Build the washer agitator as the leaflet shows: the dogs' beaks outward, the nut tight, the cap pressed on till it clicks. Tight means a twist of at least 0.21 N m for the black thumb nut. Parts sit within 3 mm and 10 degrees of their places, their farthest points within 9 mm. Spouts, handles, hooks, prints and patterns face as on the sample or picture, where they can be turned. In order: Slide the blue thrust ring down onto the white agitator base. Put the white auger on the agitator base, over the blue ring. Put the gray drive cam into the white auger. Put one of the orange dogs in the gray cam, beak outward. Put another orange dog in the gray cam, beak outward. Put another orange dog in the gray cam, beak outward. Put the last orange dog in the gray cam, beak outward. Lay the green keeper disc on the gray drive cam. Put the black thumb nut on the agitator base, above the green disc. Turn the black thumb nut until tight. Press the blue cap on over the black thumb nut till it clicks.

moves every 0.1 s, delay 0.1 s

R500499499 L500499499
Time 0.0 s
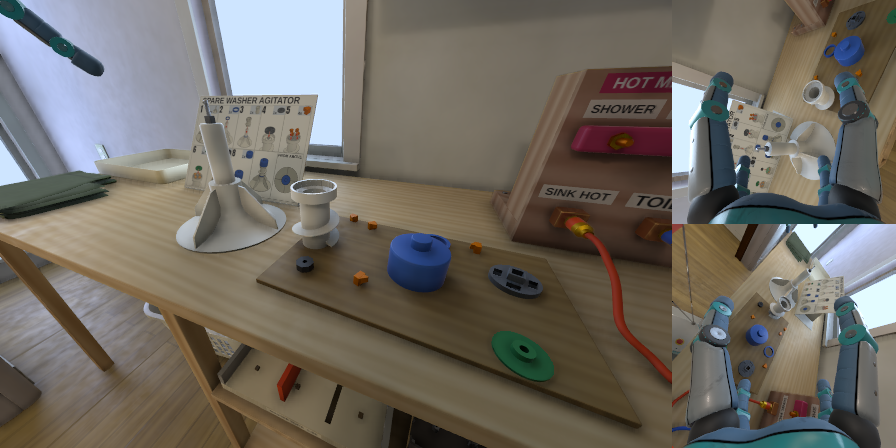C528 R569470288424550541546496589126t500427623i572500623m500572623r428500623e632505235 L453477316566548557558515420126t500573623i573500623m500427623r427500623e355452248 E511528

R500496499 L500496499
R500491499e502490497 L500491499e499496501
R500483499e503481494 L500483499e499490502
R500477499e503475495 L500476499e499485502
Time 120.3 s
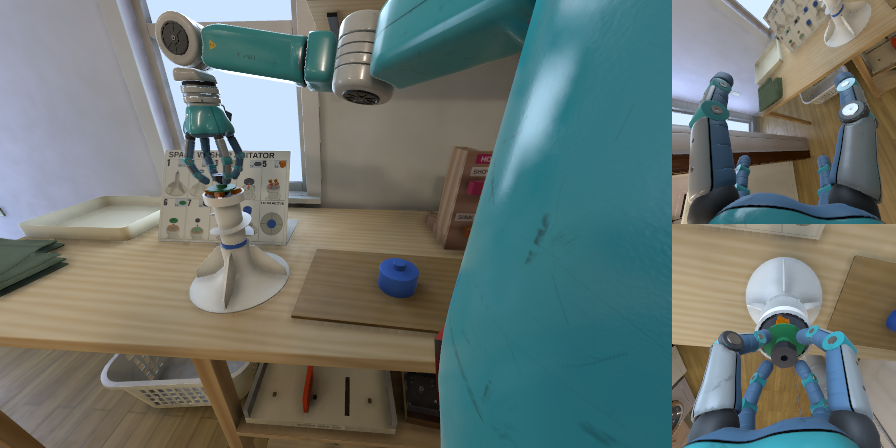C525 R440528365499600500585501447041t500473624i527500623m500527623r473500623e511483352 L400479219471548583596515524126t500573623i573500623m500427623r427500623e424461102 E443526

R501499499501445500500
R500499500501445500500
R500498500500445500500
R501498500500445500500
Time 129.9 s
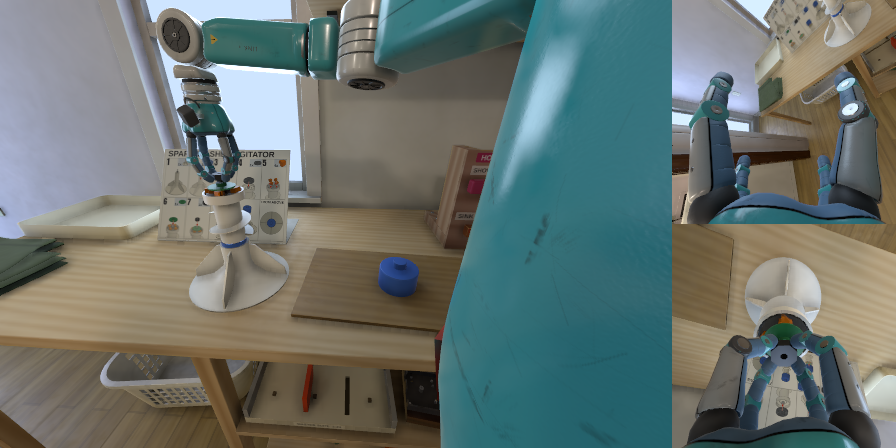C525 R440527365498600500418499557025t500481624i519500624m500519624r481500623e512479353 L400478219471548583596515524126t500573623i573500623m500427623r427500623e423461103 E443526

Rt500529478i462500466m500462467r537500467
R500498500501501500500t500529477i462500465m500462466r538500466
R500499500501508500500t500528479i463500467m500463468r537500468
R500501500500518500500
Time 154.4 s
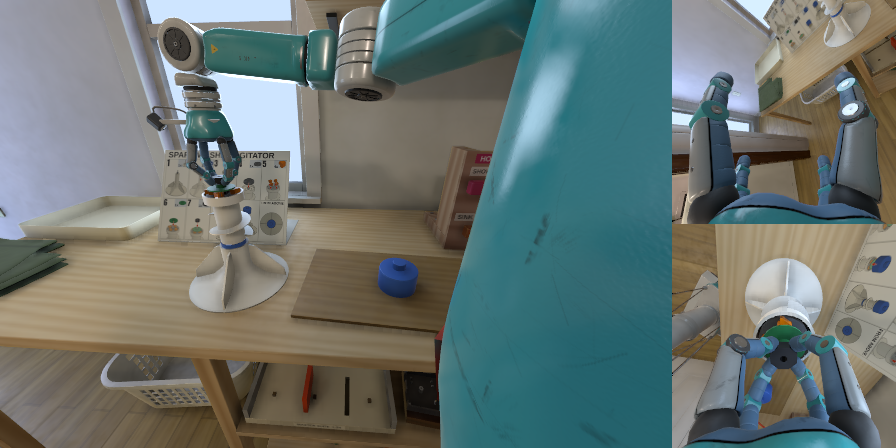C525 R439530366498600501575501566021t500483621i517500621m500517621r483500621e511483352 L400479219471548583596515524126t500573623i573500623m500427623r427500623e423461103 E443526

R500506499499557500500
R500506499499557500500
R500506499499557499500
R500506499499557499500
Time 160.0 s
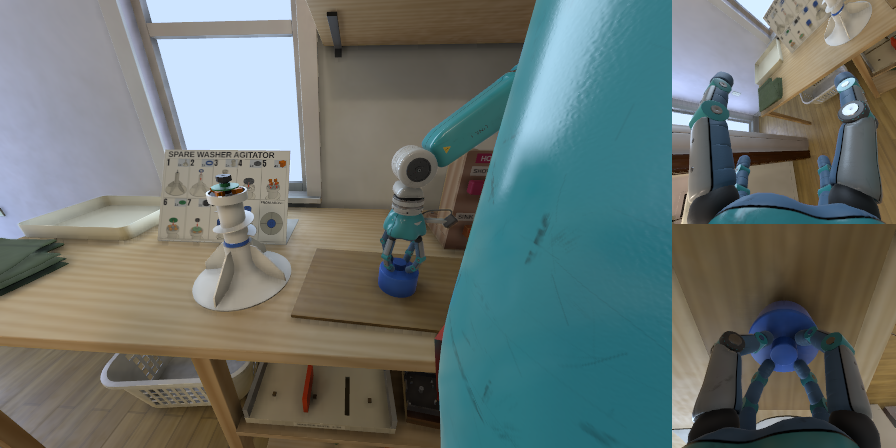C525 R535576356500600500420500441037t500475623i525500623m500526623r475500623e589476347 L400479219471548583596515524126t500573623i573500623m500427623r427500623e423461103 E443526

hold
Rt500508500i491500500m500492500r508500500
R500499499t500504499i495500499m500496499r505500499
Rt500514494i480500491m500480491r520500491
Rt500523486i467500478m500468479r533500478
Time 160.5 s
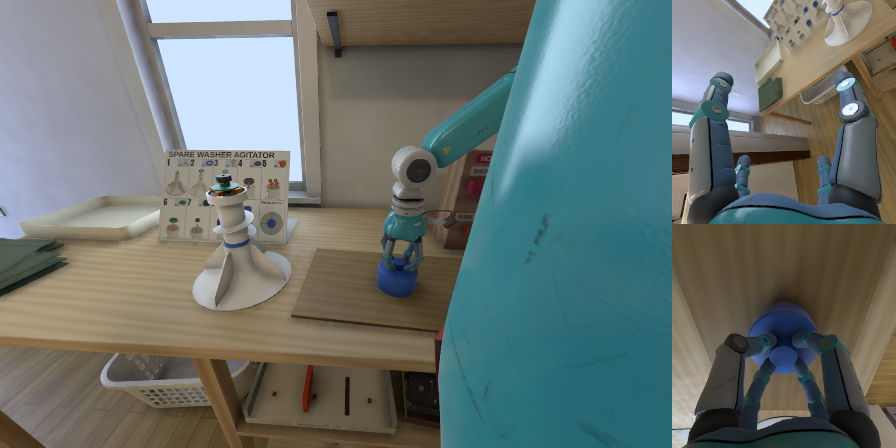C525 R535576355500600500420500440026t500481622i519500622m500520622r481500622e589476347 L400479219471548583596515524126t500573623i573500623m500427623r427500623e423461103 E443526

Rt500523486i468500478m500469479r532500478
Rt500519489i472500482m500473483r528500482
R500496500t500519489r528500482
R500491500
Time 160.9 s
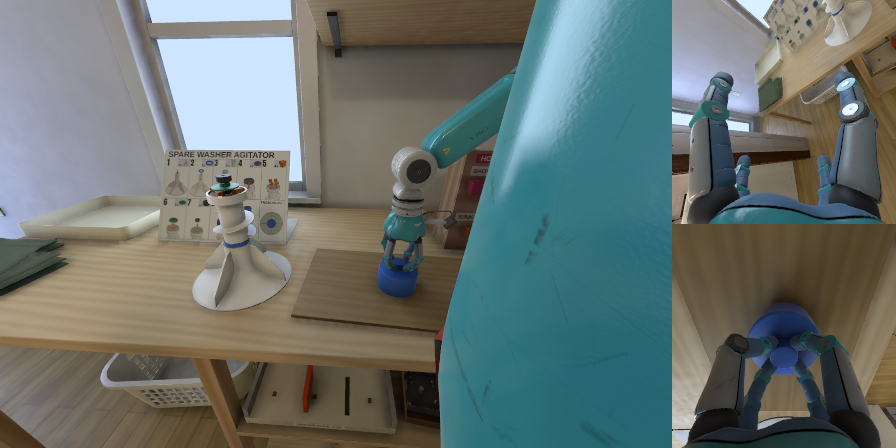C525 R535575355500600500420500441023t500482621i518500621m500518621r482500621e589475347 L400479219471548583596515524126t500573623i573500623m500427623r427500623e423461103 E443526

R500487500
R500485500
R500488500t500521488i470500480m500471482r530500480
Rt500523485i467500476m500468478r533500476
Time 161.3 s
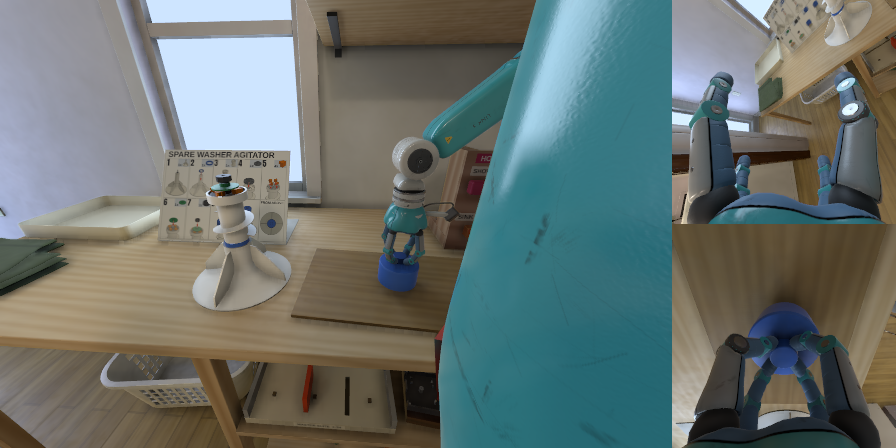C525 R535570356500600500420500441022t500482621i518500621m500518621r482500621e589470347 L400479219471548583596515524126t500573623i573500623m500427623r427500623e423461103 E443526

Rt500526483i464500472m500465474r536500472
Rt500527481i463500469m500464471r537500469
Ri463500470r537500470
R498494500502499501500
R495486500504497503500
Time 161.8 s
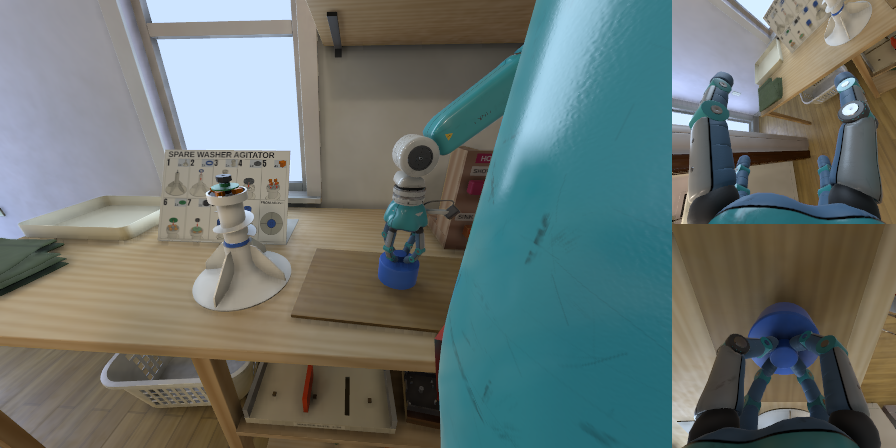C525 R534570356500600501420500440022t500483621i517500621m500518621r482500621e589469347 L400479219471548583596515524126t500573623i573500623m500427623r427500623e423461102 E443526

R486476502507495505500
R474468503511493507500
R464463504513491508500
R460462503513489508500
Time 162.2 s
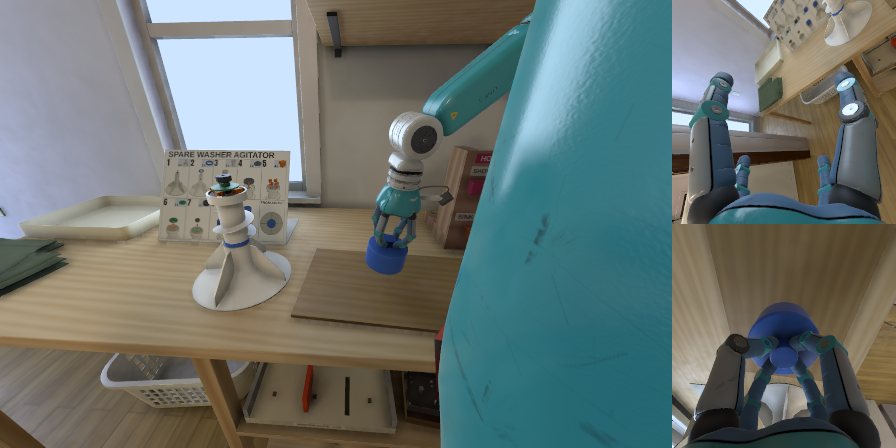C525 R524558357490598515426502433022t500483621i517500621m500518621r482500621e587461347 L400479219471548583596515524126t500573623i573500623m500427623r427500623e423461103 E443526

R458462503513488508500
R458462502512487507500
R459461501510487506500
R460461500508486504500e491515508
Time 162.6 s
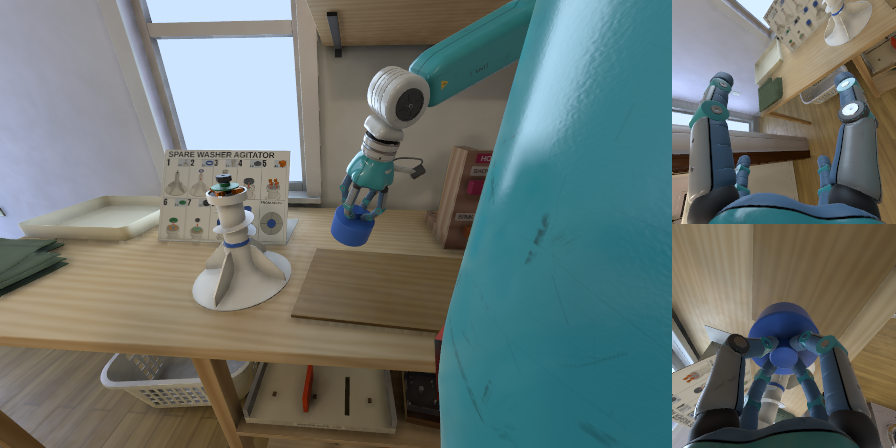C525 R506541358476593528440508421022t500483621i517500621m500518621r482500621e585463348 L400479219471548583596515524126t500573623i573500623m500427623r427500623e423461103 E443526

R460461499507485502500e486520511
R459461498506485501500
R458462498504486499500
R457464499501487497500
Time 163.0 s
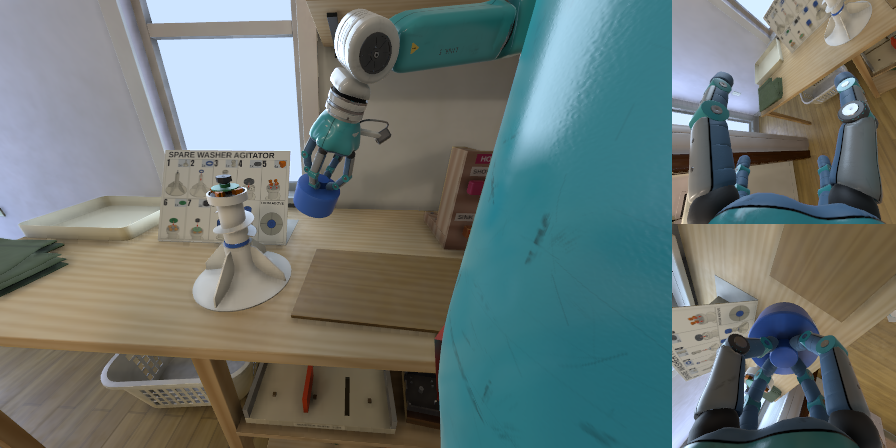C525 R488525358468590530458515410022t500483621i517500621m500518621r482500621e576474354 L400479219471548583596515524126t500573623i573500623m500427623r427500623e423461103 E443526

R455466500499488496500
R452469501497489494500
R450475504496491492500
R447480506494492490500
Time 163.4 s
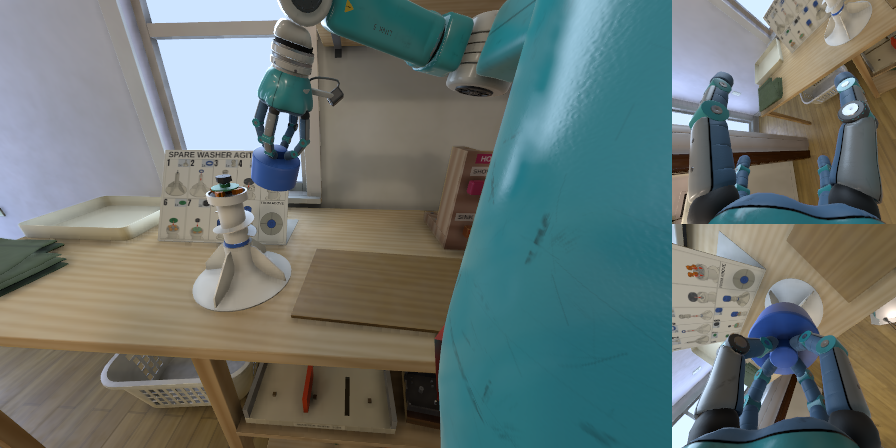C525 R468513359473594521475515404022t500483621i517500621m500518621r482500621e551482360 L400479219471548583596515524126t500573623i573500623m500427623r427500623e423461102 E443526

R446486508493494489500
R447492510492496488500
R455499510493497489500e440486487
R468507508495498492500e457487488
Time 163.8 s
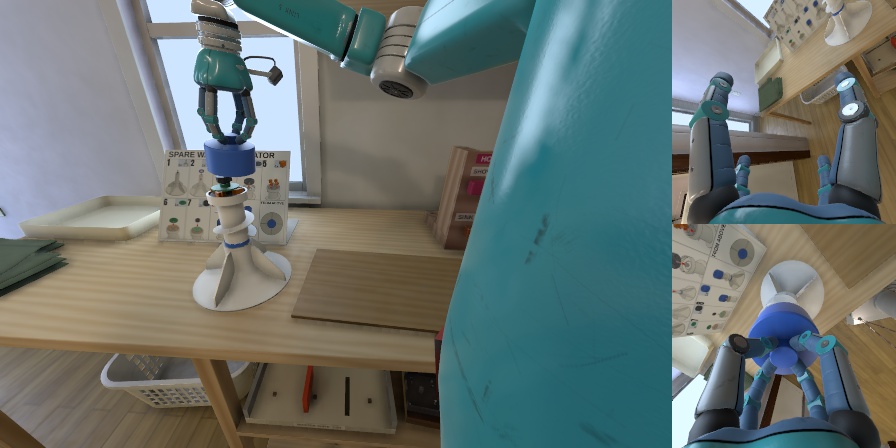C525 R446510362489599509485507401022t500483621i517500621m500518621r482500621e521479356 L400479219471548583596515525126t500573623i573500623m500427623r427500623e424461102 E443526

R483512506497500496500
R494516503499500499500
R500514501
R501508500
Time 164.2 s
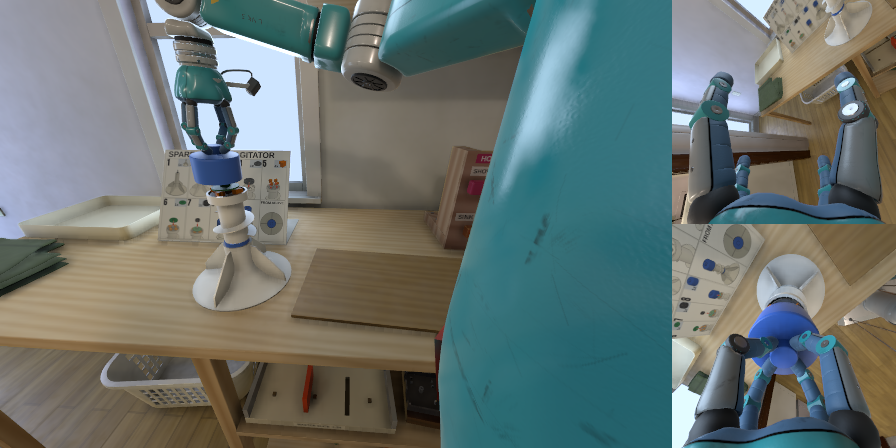C525 R441516364492600506486505401022t500483621i517500621m500518621r482500621e515480354 L400479219471548583596515524126t500573623i573500623m500427623r427500623e423461102 E443526

hold
hold
hold
R503502501
R505505502500500499500
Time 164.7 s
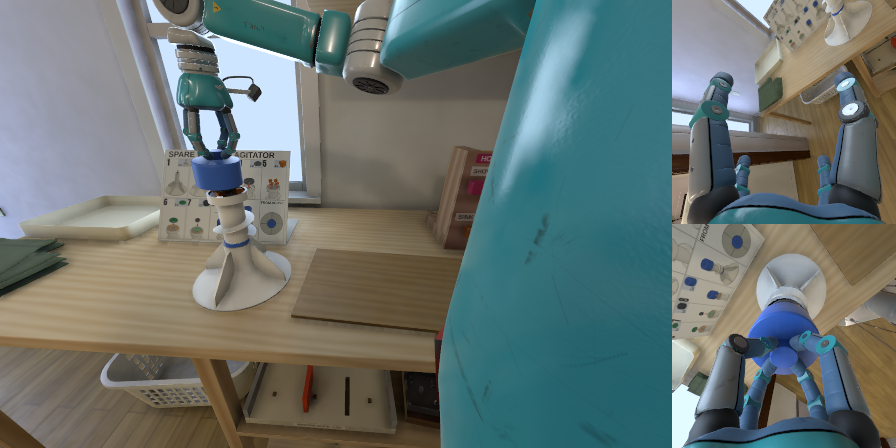C525 R441517364492599506485505401022t500483621i517500621m500518621r482500621e516480354 L400479219471548583596515524126t500573623i573500623m500427623r427500623e424461102 E443526

R505506503
R505506503
R503505501
R501504500
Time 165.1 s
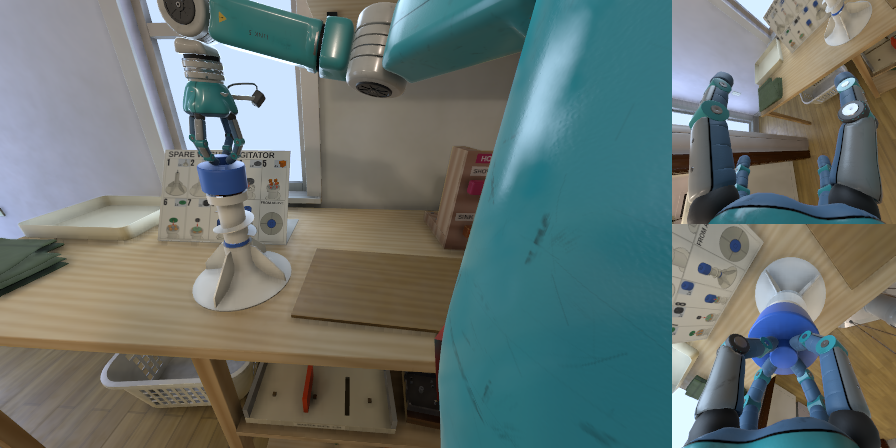C525 R443520365493600506485505401022t500483621i517500621m500518621r482500621e517482355 L400479219471548583596515524126t500573623i573500623m500427623r427500623e424461102 E443526

R500502500
R499501501
R497501502498500497500
R497501502496500495500
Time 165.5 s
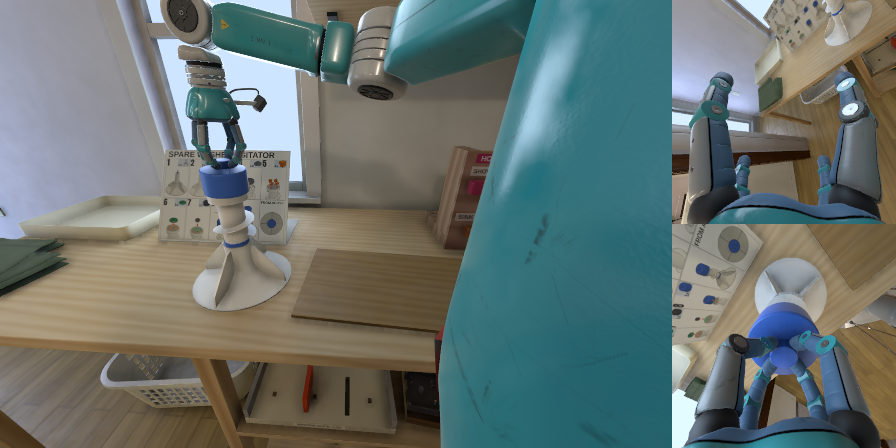C525 R442522366494600506485505401022t500483621i517500621m500518621r482500621e515482354 L400479219471548583596515524126t500573623i573500623m500427623r427500623e423461102 E443526

R498500501496500495500
R499500500498500497500
hold
R501499500
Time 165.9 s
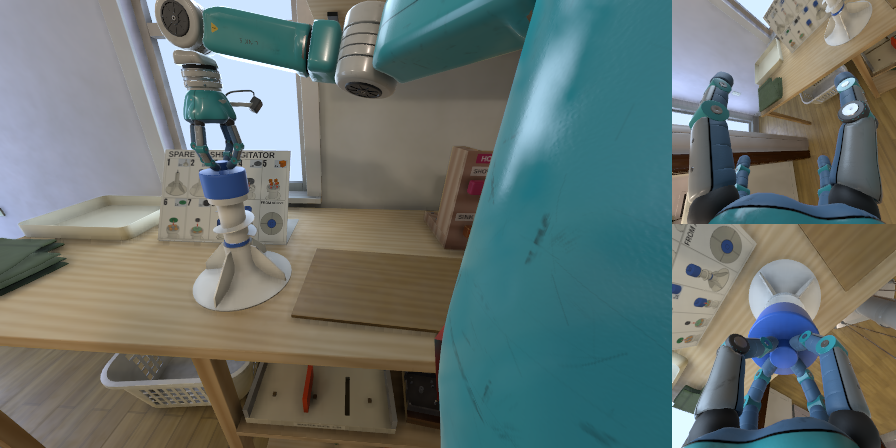C525 R441522366500600501486501401022t500483621i517500621m500518621r482500621e512481352 L400479219471548583596515524126t500573623i573500623m500427623r427500623e424461102 E443526

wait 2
R501502500
R501505500
R501507500
R501510500
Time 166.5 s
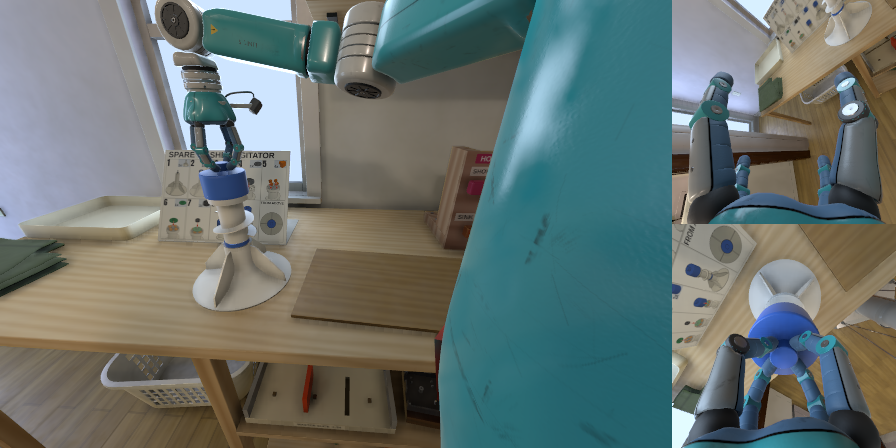C525 R441523367499600502486502401022t500483621i517500621m500518621r482500621e512482353 L400479218471548583596515524126t500573623i573500623m500427623r427500623e423461103 E443526

R501512500
R501514500499500499500
R501516500
R501517500
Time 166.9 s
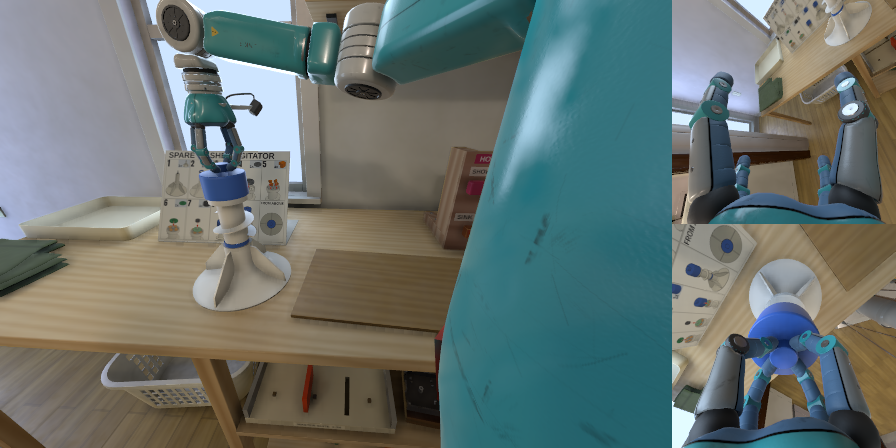C525 R441523367499600502486502401022t500483621i517500621m500518621r482500621e511482353 L400479218471548583596515524126t500573623i573500623m500427623r427500623e423461103 E443526

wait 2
R501512500
R501506500
R501501500
R501496500
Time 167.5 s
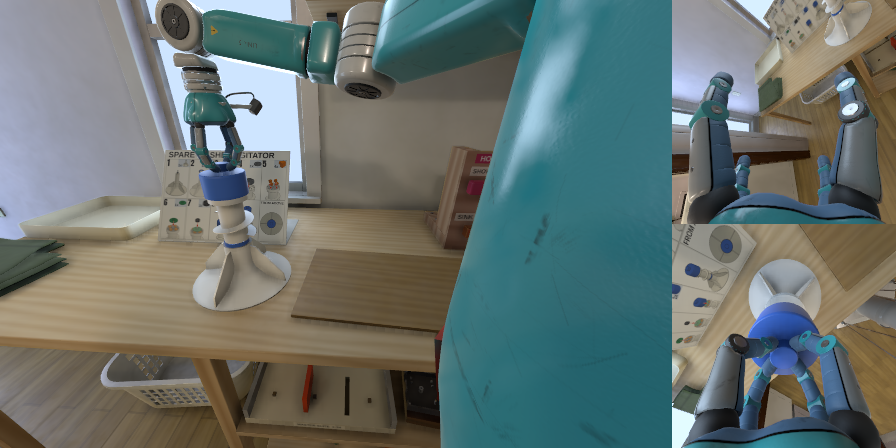C525 R441523366500600501486501401022t500483621i517500621m500518621r482500621e512482352 L400479219471548583596515524126t500573623i573500623m500427623r427500623e424461103 E443526

R501495499
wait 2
R501498500
R501499500t500521487i470500479m500470480r530500479
Rt500508497i488500495m500489495r512500495
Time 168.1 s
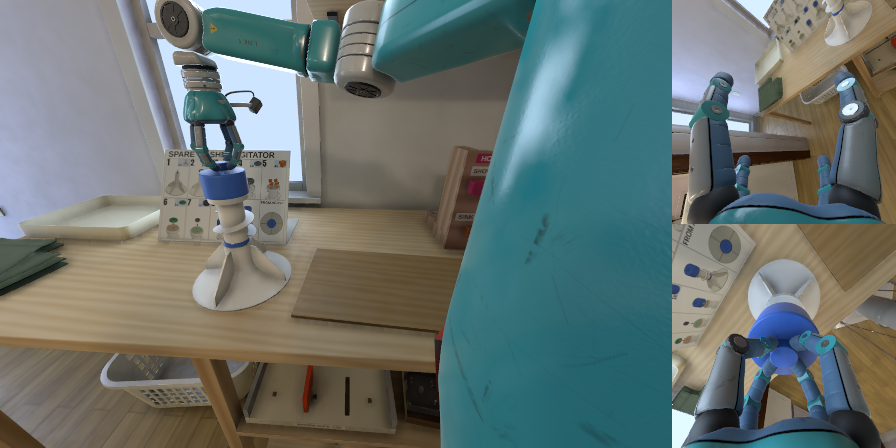C525 R441523366500600501486501401022t500482621i518500621m500518621r482500621e512481352 L400479219471548583596515524126t500573623i573500623m500427623r427500623e424461102 E443526

Rt500499500i501500500m500501500r499500500
Rt500498500i502500500m500502500r498500500
Rt500497500i503500500m500502500r498500500
Rm500502500r498500500
hold
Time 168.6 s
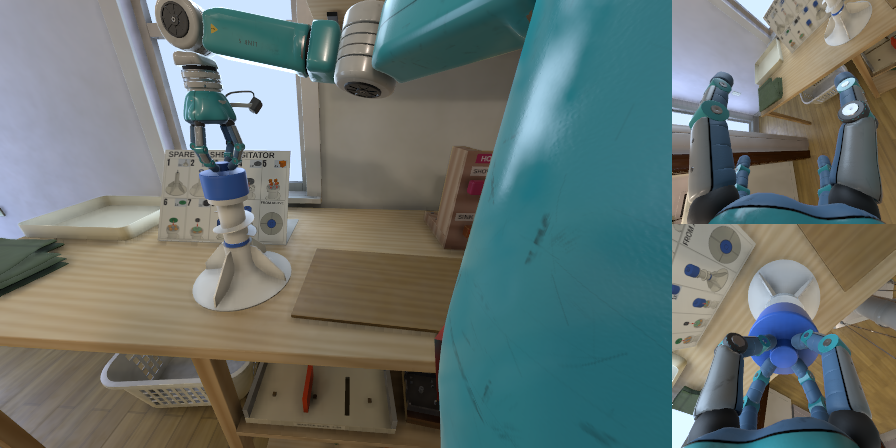C525 R441522366500600501486501401029t500479622i521500622m500521622r479500622e512481352 L400479219471548583596515524126t500573623i573500623m500427623r427500623e424461102 E443526

hold
R500499499t500500499
hold
R501497499i501500500r499500500
R501490500
R502482499501500501500t500498501i502500500m500501500r498500500
R509477492505501503500t500497502i503500501m500503501r497500501
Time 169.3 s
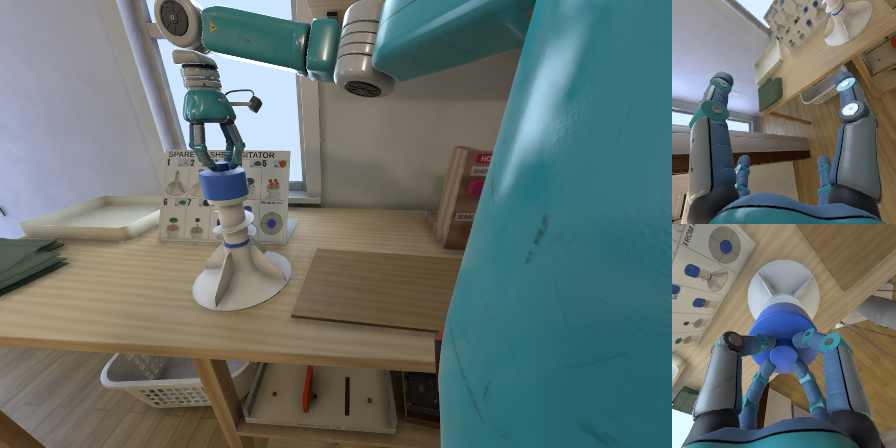C525 R441520366500600501486501401030t500479621i522500622m500522622r477500622e512480353 L400479219471548583596515524126t500573623i573500623m500427623r427500623e424461102 E443526

R518475484508501507500t500496502i503500501
R528476478509501511500i503500501m500503501
R535477474509500514500m500502501r498500501
R538479472508499515500t500499500r499500500
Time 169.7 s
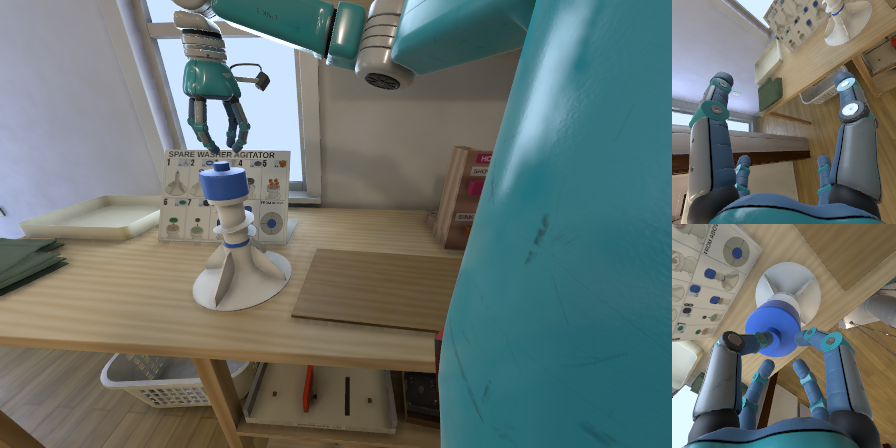C525 R450511359488598513484511402037t500475623i525500623m500525623r475500623e529478358 L400479219471548583596515524126t500573623i573500623m500427623r427500623e424461102 E443526

R537480472508498514500r499500500
R530484477507499510500
R520490483505500506500
R509495491
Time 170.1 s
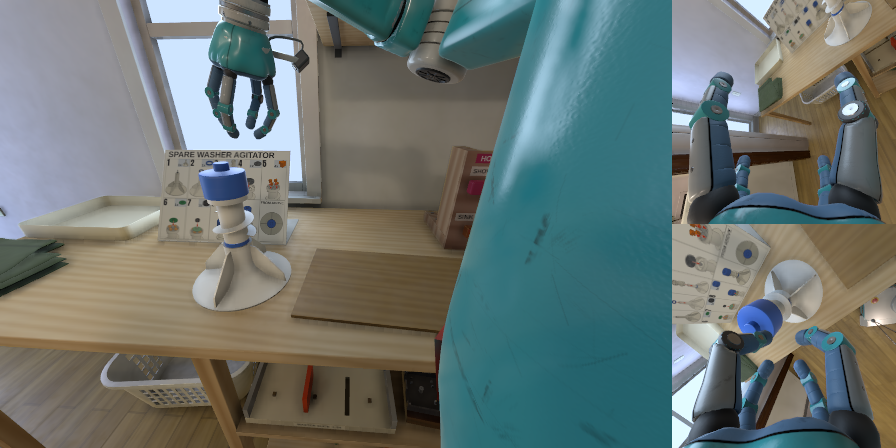C525 R463504349470593524482519403038t500474623i526500623m500526623r474500623e545475360 L400479219471548583596515524126t500573623i573500623m500427623r427500623e423461103 E443526

hold
hold
hold
R501499499
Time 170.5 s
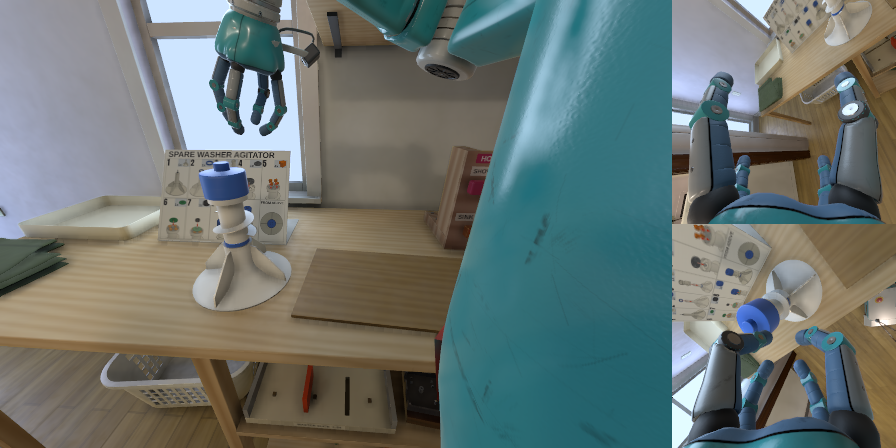C525 R465503348470592524482519404038t500474623i526500623m500526623r474500623e546474360 L400479219471548583596515524126t500573623i573500623m500427623r427500623e423461102 E443526

hold
hold
R500499500
hold
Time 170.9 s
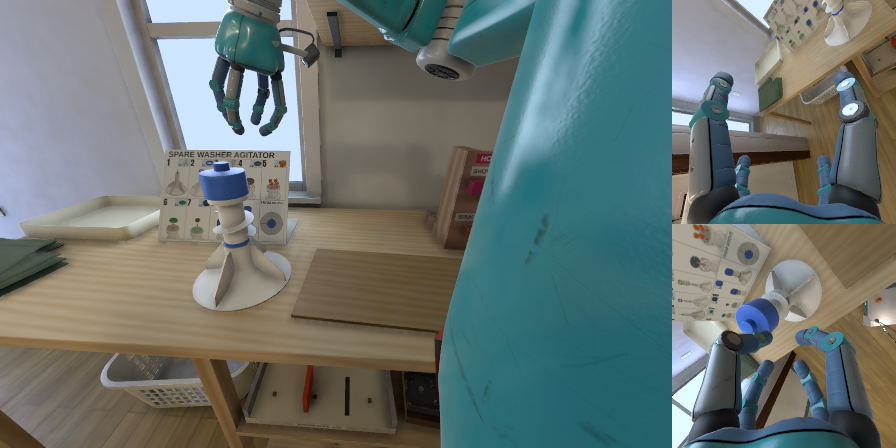C525 R465503348470592524482519404038t500474623i526500623m500526623r474500623e546474360 L400479219471548583596515524126t500573623i573500623m500427623r427500623e423461102 E443526

hold
hold
hold
hold
